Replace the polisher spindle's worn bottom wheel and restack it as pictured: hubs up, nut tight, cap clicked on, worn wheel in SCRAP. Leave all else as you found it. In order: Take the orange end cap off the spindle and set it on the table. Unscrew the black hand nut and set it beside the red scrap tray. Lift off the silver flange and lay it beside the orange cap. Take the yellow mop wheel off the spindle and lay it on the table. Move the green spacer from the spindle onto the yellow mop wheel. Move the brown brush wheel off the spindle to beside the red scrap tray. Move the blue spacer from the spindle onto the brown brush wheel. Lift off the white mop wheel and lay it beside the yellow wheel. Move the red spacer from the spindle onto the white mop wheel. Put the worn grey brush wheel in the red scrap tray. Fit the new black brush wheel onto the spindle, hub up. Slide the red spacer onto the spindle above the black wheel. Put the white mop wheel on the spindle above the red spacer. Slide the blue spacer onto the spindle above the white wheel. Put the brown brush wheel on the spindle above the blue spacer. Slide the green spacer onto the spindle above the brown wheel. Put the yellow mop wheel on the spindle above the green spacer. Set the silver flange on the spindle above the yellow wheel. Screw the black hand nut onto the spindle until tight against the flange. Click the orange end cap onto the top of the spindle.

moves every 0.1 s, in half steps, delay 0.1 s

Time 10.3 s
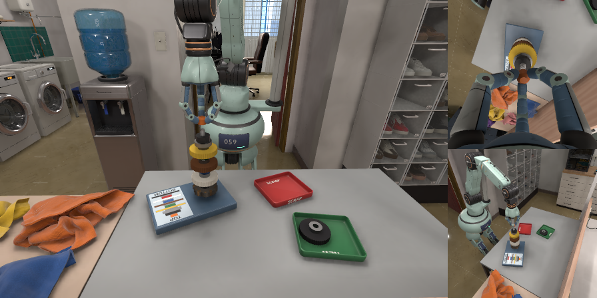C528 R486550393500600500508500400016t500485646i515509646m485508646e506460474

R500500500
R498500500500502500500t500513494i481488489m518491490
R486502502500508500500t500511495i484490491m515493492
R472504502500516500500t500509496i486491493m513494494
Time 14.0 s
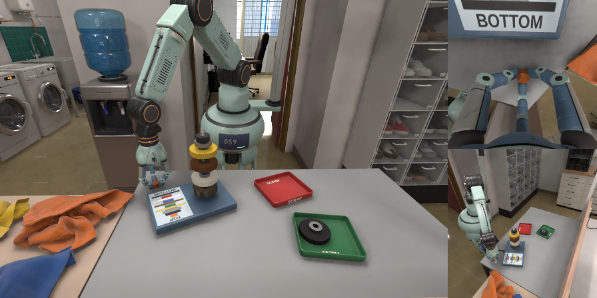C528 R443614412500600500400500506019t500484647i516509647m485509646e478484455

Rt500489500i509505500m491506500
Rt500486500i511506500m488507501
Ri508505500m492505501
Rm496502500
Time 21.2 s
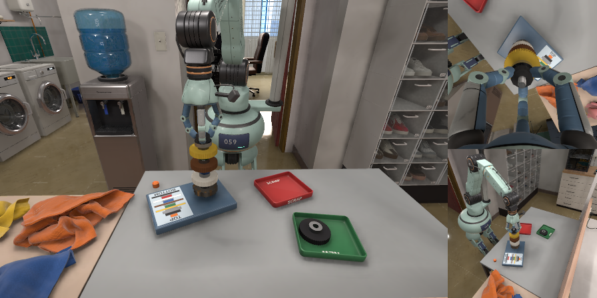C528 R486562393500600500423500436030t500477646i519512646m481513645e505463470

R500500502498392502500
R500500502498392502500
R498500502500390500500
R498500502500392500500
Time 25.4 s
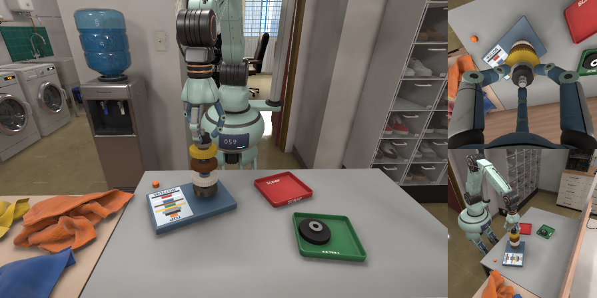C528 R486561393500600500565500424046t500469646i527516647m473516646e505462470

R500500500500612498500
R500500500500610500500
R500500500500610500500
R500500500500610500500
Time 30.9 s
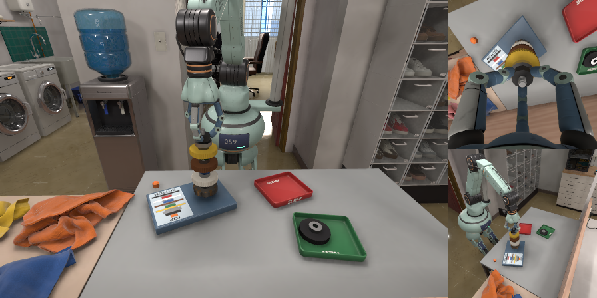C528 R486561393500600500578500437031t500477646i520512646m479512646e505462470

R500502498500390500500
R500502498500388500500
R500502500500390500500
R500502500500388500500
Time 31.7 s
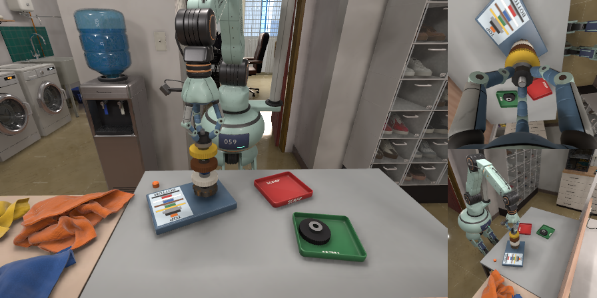C528 R486561393500600500549500587031t500477646i520512646m479512646e505462470

hold
R500502502500496500500
hold
hold
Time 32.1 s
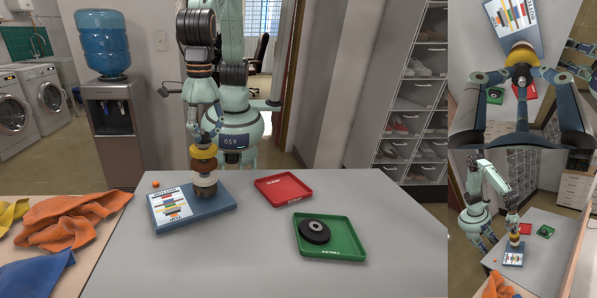C528 R486561393500600500539500592031t500477646i520512646m479512646e505462470

Rt500514494i482490491m518490491
Rt500505499i494496498m506496498
Rt500499500i501500500m499500500
Rt500497500i503502500m498502500
Rt500496500i504503500m496503500
R502502500t500494500i506504500m495504500
Rm496502500
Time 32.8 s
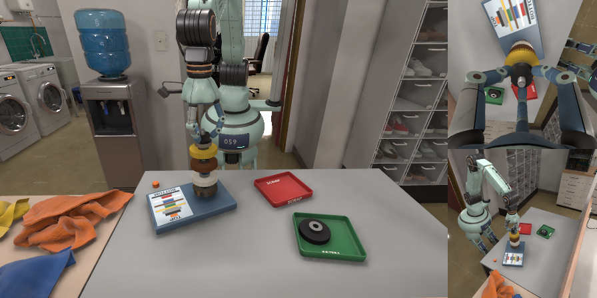C528 R486561393500600500539500592039t500472647i523514646m476514646e505462470

Ri503501500m498501500
R500500500500502500500
R500498500500516500500
R500496500500536500500
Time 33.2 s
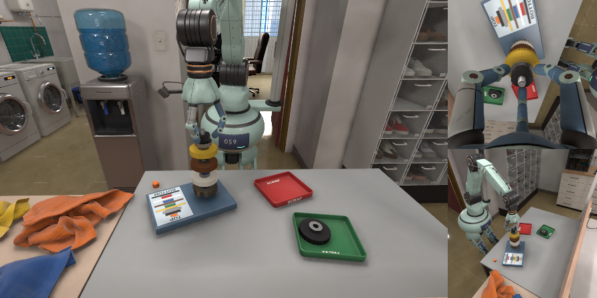C528 R486561393500600500544500590047t500468647i527515646m473516646e505462470

R500496500500566500500
R500500500500594498500
R500500500500608498500
R498500500502610500500
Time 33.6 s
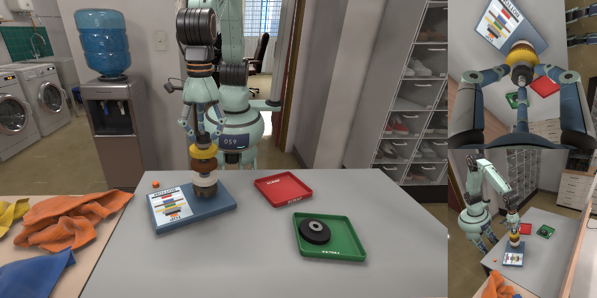C528 R486561393500600500583500555047t500468647i527515646m473516646e505462471

R500500500502610500500
R500502500500612500500
R500500500500610500500
R500500500500610500500
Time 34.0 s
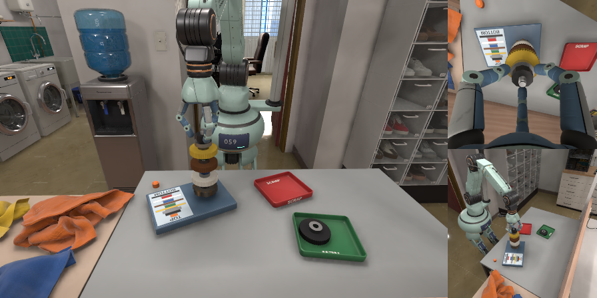C528 R486561393500600500594500465047t500468647i527515646m473516646e505462470

R500500500500610498500
R500500500500610498500
R500500500500610500500
R500500500500612500500
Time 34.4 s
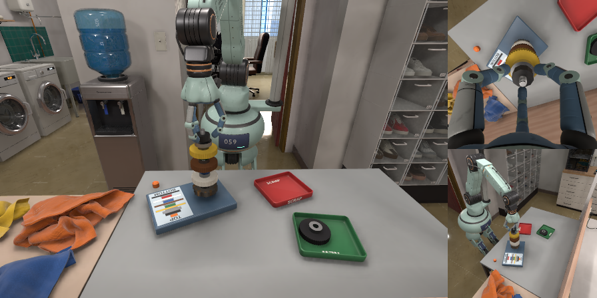C528 R486561393500600500538500407047t500468647i527515646m473516646e505462470

R500500500500610498500
R500500500500612498500
R500500500502610500500
R500500500502610500500
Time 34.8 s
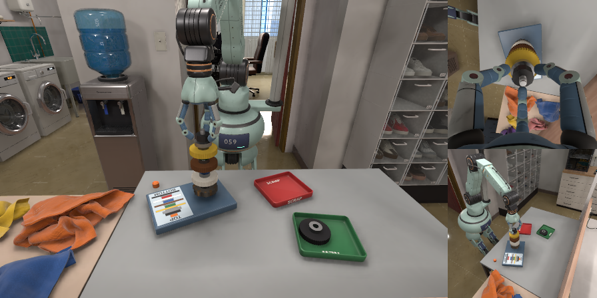C528 R486561393500600500457500410047t500468647i527515646m473516646e505462470

R500500500500610500500
R500500500498612500500
R500500500500610498500
R500500500500610498500
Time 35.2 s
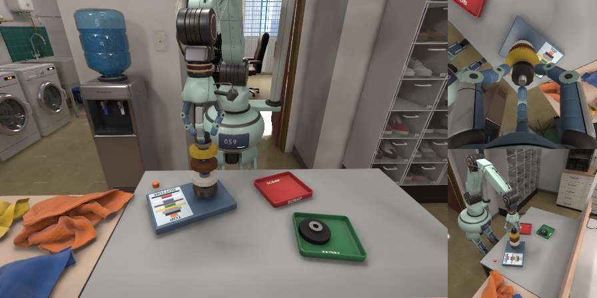C528 R486561393500600500404500471047t500468647i527515646m473516646e505462470

R500500500500610500500
R500500500500610500500
R500500500500610500500
R500500500500610500500
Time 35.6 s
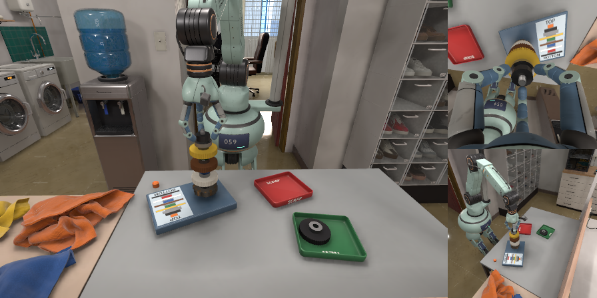C528 R486561393500600500414500551047t500468647i527515646m473516646e505462470

R500500500500612500500
R500500500500612498500
R500500500500612498500
R500500500500604500500
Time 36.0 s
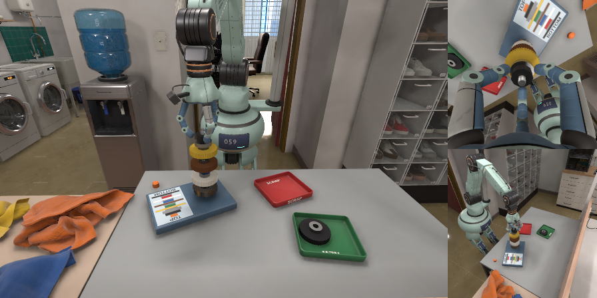C528 R486561393500600500480500598047t500468647i527515646m473516646e505462470

R500500500500566500500
hold
hold
hold
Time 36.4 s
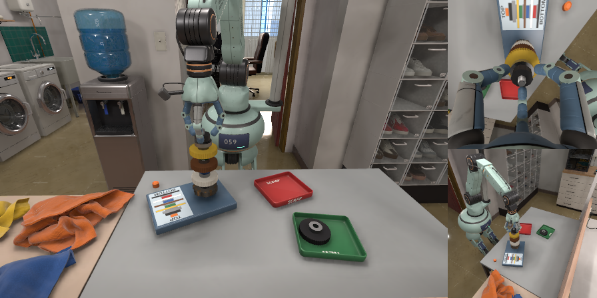C528 R486561393500600499509501600047t500468647i527515646m473516646e505462471

Rt500505500i496498500m503498500
hold
Rt500505500i496498500m503498500
Rt500505500i496498500m503498500
Rt500505500i496498500m503498500
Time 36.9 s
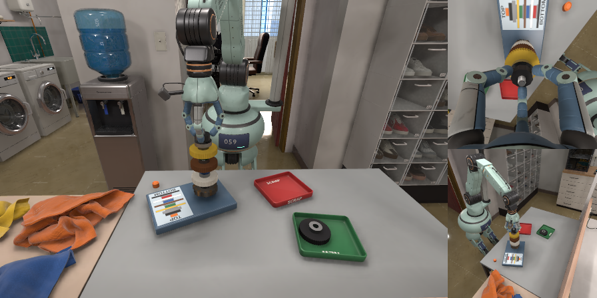C528 R486561393500600499508501600038t500474647i523513646m476514646e505462471

Rt500499500i496498500m503498501
Ri498499500m499501500
Rt500509496i491495496m508495496
Rt500517493i482490490m518490491
hold
R500498500500492500500t500515495i484490492m516491493
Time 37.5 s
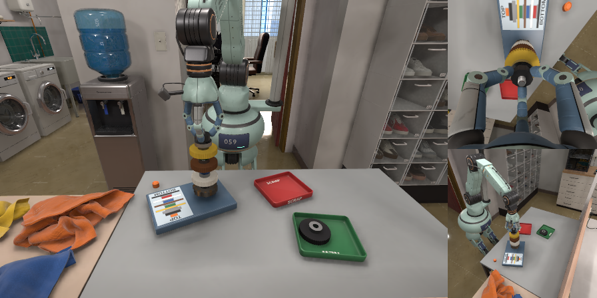C528 R486561393500600500508500600032t500476646i520511646m478512646e505462470

R500498500500478500500t500514495
R500500500500450500500
R500500502500418502500
R500500502500396502500
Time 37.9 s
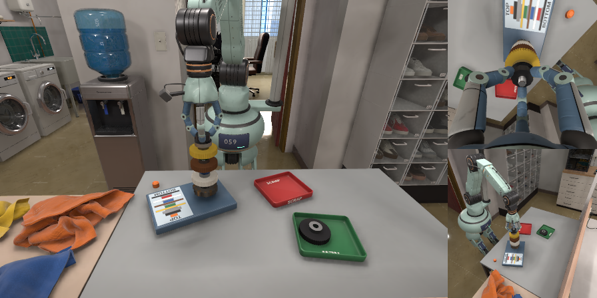C528 R486561393500600500489500599032t500476646i520512646m478512646e505462470

R500500502500390500500t500515494i483489491m518492492
R500500502500390500500t500517493i480488489m520491490
R500500502500390502500t500519492i478487487m522489489
R500500502500388502500t500520491i477486486m523488488
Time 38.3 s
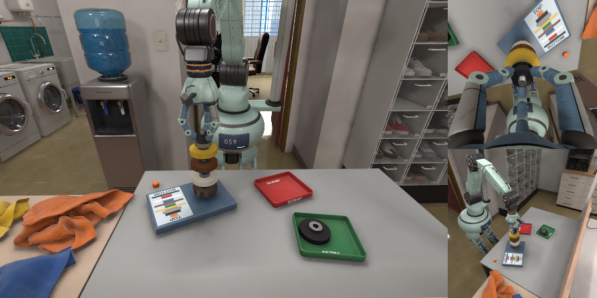C528 R486561393500600499422500562031t500476646i520512646m479512646e505462470

R498500500500388500500
R498500500500388500500
R498500500500390502500
R498500500500388502500
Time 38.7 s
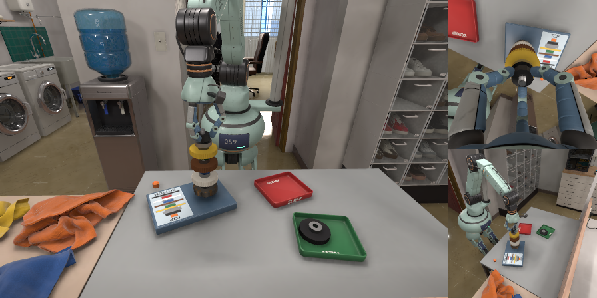C528 R486561393500600500401500483031t500477646i520512646m479512646e505462470

R498500500500388500500
R498500500500390500500
R500500500498390502500
R500500500498388502500
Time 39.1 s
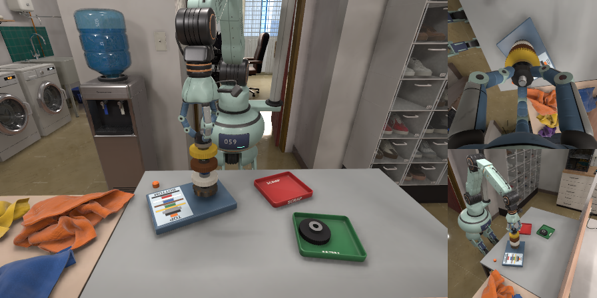C528 R486561393500600500445500416031t500477646i520512646m479512646e505462470

R498500500500386500500
R498500500500388500500
R500500500500388502500
R500500500498388502500i477486487m523489488
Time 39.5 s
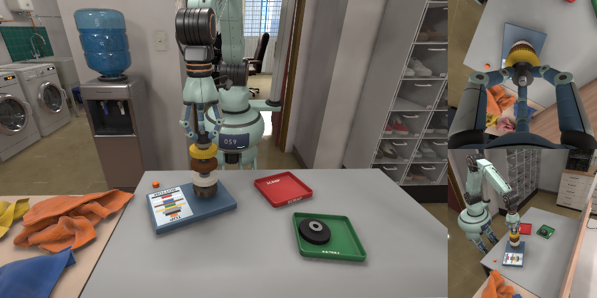C528 R486561393500600500526500403031t500477646i520512646m479512646e505462470

R500500500500390500500
R500502500500388500500
R500502500500388500500i476486486
R500500500500390500500
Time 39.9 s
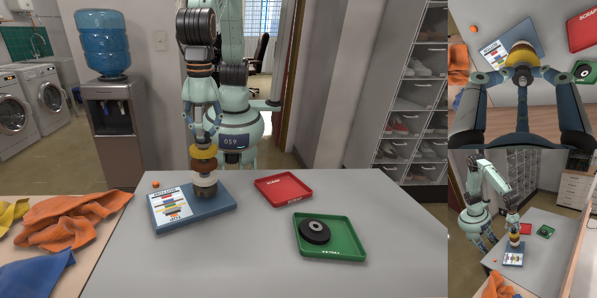C528 R486561393500600500589500454031t500477646i520512646m479513646e505462470

R500502500500390500500
R500502500498388500500
R500502502498390500500
R500502502500390500500
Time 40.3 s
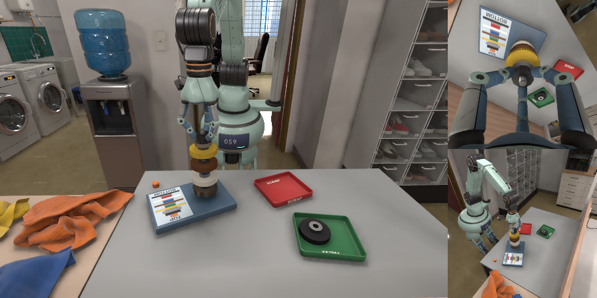C528 R486561393500600500590500544031t500477646i520512646m479513646e505462470

R500502502500388502500
R500502502500414500500
R500502502500458500500i477485486m524490488
hold
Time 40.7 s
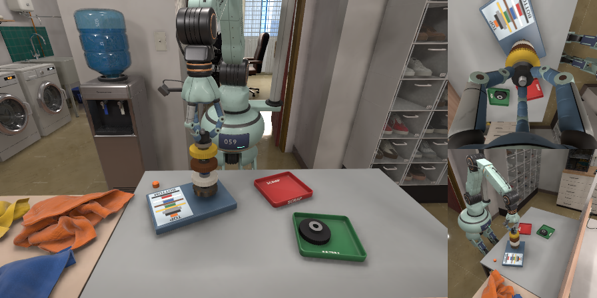C528 R486561393500600500541500591031t500477646i520512646m479512646e505462470

hold
Rt500514494i482489491m518492492
Rt500505498i493496497m506497498
Rt500499500i501501500m499500500
Rt500497500i503502500m498501500
Rt500496500i504502500m496503500
Rt500494500i506503500m495503500
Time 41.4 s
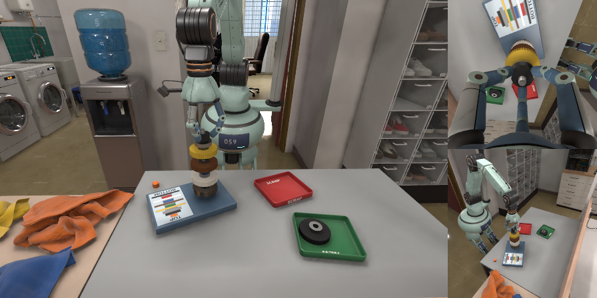C528 R486561393500600500540500592036t500474646i522513646m477513646e505462470

R500500500500500500500t500494500i504502500
Rt500497500m498501500
R500500500500502500500
R500498500500516500500
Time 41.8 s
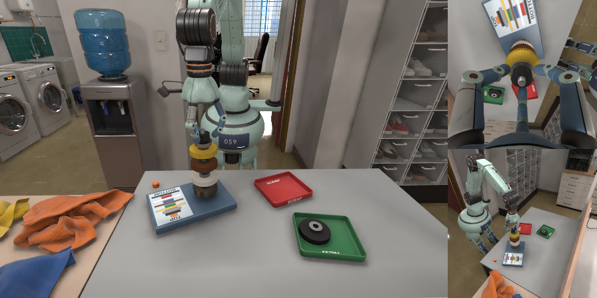C528 R486561393500600500540500592047t500468646i526515646m473516646e505462470

R500496500500534500500
R500498500500566500500
R500500500500596500500
R500500500500608498500
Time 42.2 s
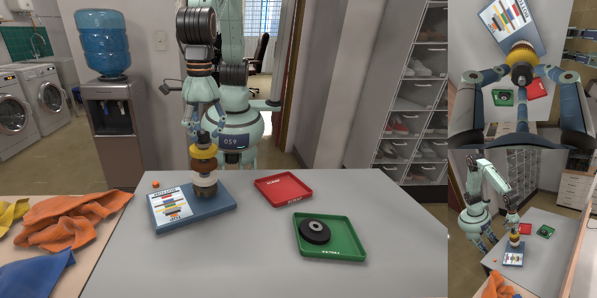C528 R486561393500600500563500578047t500468646i527516646m473516646e505462471

R500500500500610498500
R500500500502610500500
R500500500502610500500
R500500500500610500500
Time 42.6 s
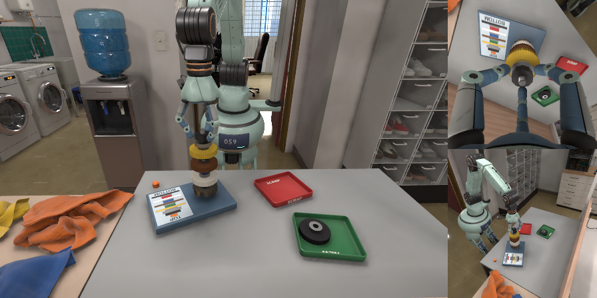C528 R486560393500600500600500507047t500468646i527516646m473516646e505462471

R500500500500612500500
R500500500500612498500
R500500500500612498500
R500500500500610500500
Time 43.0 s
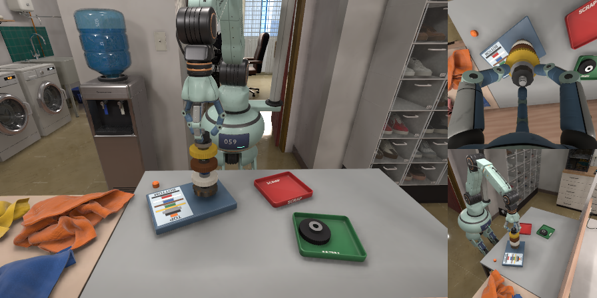C528 R486561393500600500572500430047t500468646i527516646m473516646e505462471

R500500500500612500500
R500500500500608498500
R500500500500610498500
R500500500502610500500
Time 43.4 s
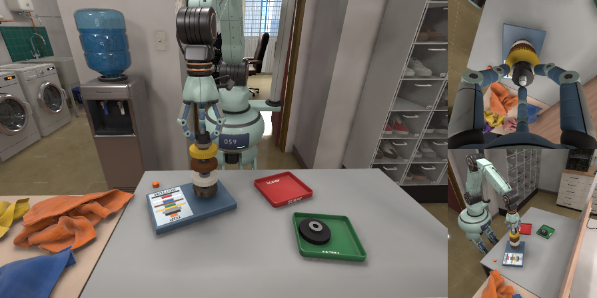C528 R486560393500600500497500400047t500468646i527516646m473516646e505462471

R500500500502610500500
R500500500500612500500
R500500500498612500500
R500500500500610500500
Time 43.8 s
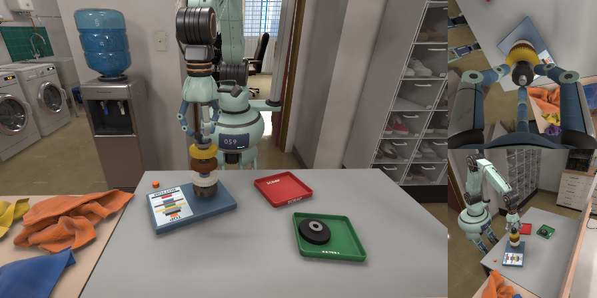C528 R486561393500600500424500435047t500468646i527516646m473516646e505462470

R500500500500608498500
R500500500500610498500
R500500500500612500500
R500500500500610500500
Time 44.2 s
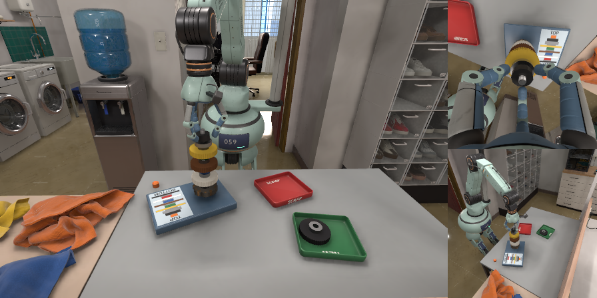C528 R486560393500600500401500512047t500468646i527516646m473516646e505462471

R500500500500610500500
R500500500500610500500
R500500500500612500500
R500500500500612500500
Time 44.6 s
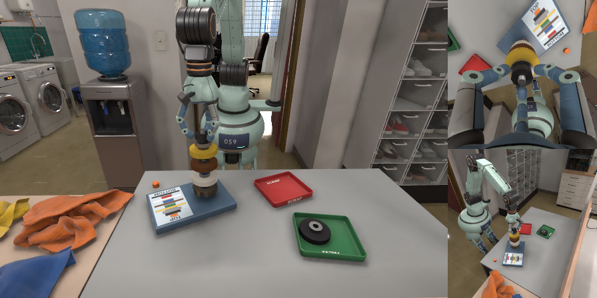C528 R486560393500600500442500581047t500468646i527516646m473516646e505462471

R500500500500602500500
R500500500500564500500
R500500500500524500500
hold
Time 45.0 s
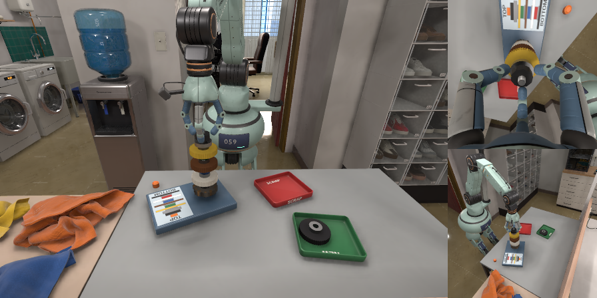C528 R486561393500600500506500600047t500468646i527516646m473516646e505462471

hold
Rt500505500i496498500m503498500
hold
Rt500505500i496498500m503498500
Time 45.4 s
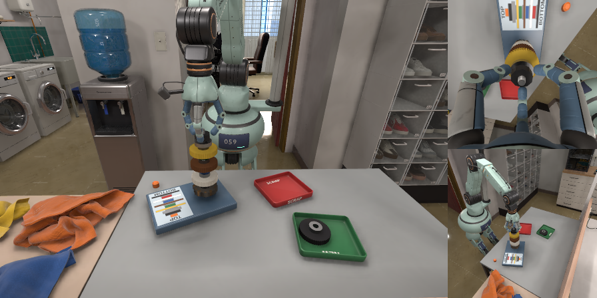C528 R486560393500600500509500600043t500471646i525515646m474515646e505462471

Rt500505500i496498500m503498500
Rt500505500i496498500m503498500
Rt500499500i496497500m503498500
Rt500499500i501500500m503498501
Rt500505498i496497498m504498499
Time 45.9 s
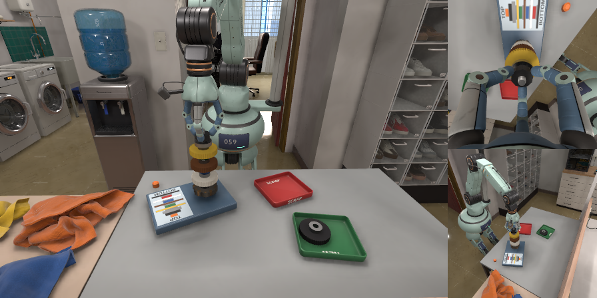C528 R486560393500600500509500600035t500474647i521513647m478513646e505462471

Rt500514495i486492493m513493494
Rt500516494i482489491m516491491
R500500500500496500500
R500500500500484500500
R500500500500466500500
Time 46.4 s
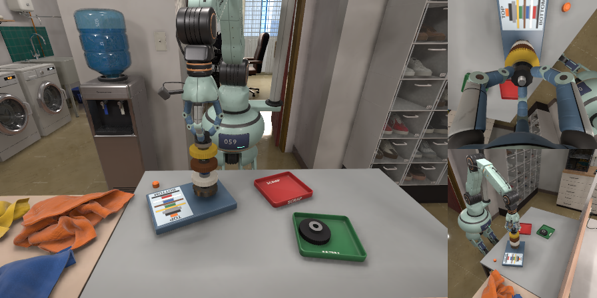C528 R486561393500600500507500600031t500476646i520512646m479512646e505462471

R500500500500434500500
R500500500500404500500
R500500500500392500500t500515494i482489491m516490492
R500500502500388500500t500517492i480487489m518489490
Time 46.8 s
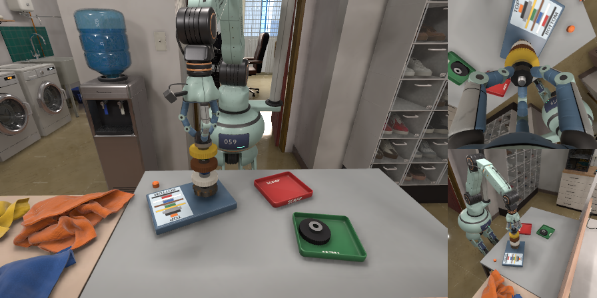C528 R486561393500600500462500592031t500476646i520512646m479512646e505462471

R500500502500388500500t500519491i478486487m521488488
R500500502500390502500t500520491i477485487m522487488
R500500502500388502500
R500500502500388500500m521487488
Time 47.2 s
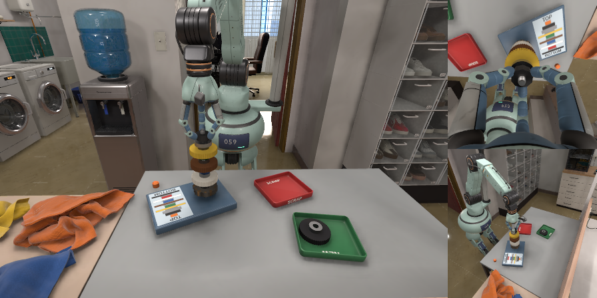C528 R486561393500600499406500534031t500477646i520512646m480512645e505462471

R500500502500388500500
R500500502500390502500
R500500502500390502500
R498500502500388502500
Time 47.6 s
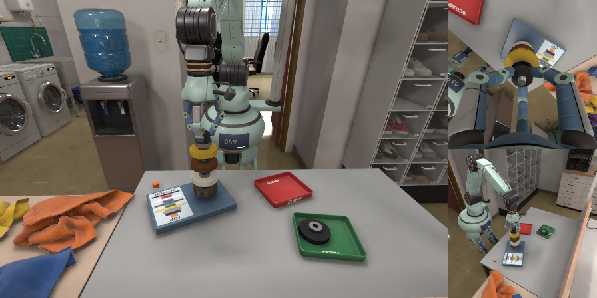C528 R486561393500600499412500453031t500477646i520513646m480513645e505462471

R498500502500388502500
R498500502500388502500
R498500502500388500500
R498500500500388500500
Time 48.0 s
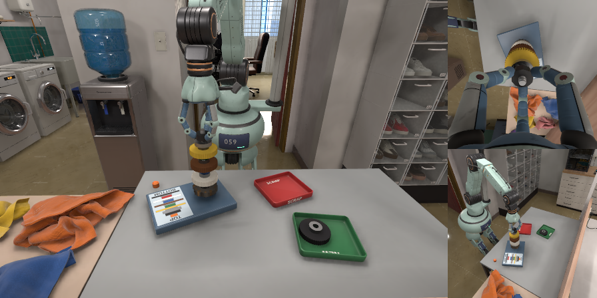C528 R486560393500600500475500403031t500477646i520513646m480513645e505462471

R498500500500388502500
R498500500500390502500
R498502500500388502500
R498502500498390500500
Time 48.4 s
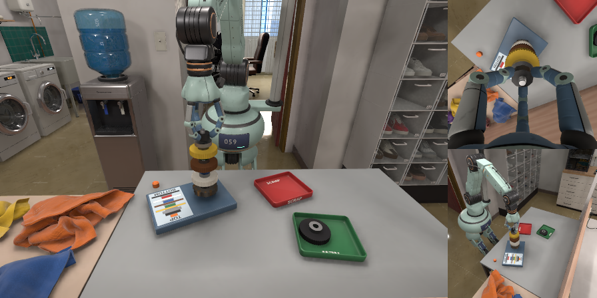C528 R486560393500600500555500417031t500477646i520513646m480513646e505462470

R498500500498388500500
R498502500500388500500
R500502500500388502500
R500502500498390500500
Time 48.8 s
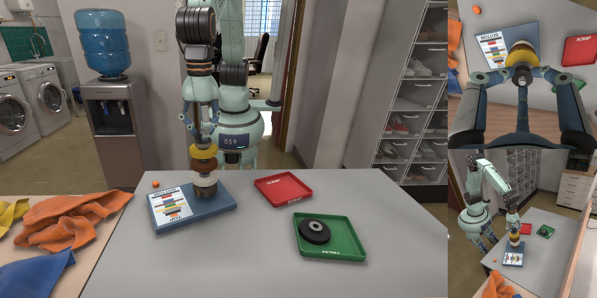C528 R486560393500600500599500485031t500477646i520513646m480513646e505462470

R500502500498390500500
R500502500500388500500
R500502500500390500500
R500502500500394500500
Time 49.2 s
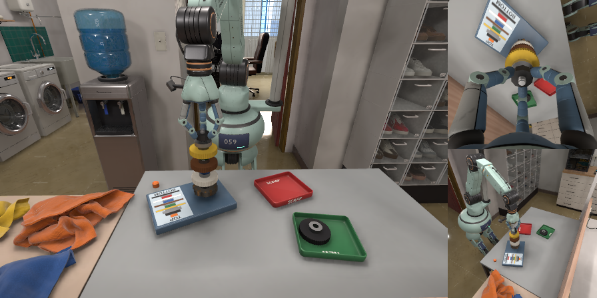C528 R486560393500600500571500570031t500477646i519513646m480512646e505462470

R500502500500436500500
R500502500500476500500
hold
hold
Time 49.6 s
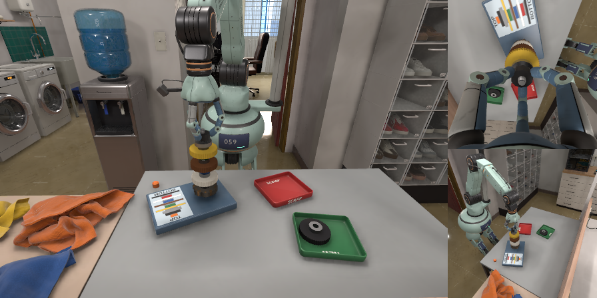C528 R486560393500600500538500592031t500477646i519513646m480512646e505462470

Rt500515494i483488491m516490492
Rt500505498i494496498m506496498
Rt500499500i501500500m499500500
Rt500497500i503502500m498501500
Rt500496500i504502500m496502500
Rt500494500i506503500m494503500
Rt500495500i505501500m496502500
